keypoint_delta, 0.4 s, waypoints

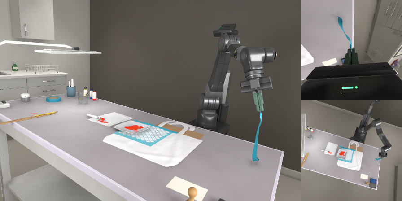R 453 190 788, 13 91 -40, 80 -34 -50, 1. Camera 450, 2 23 97, 100 -7 0

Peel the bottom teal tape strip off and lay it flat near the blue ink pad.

R495528495501500501494504506
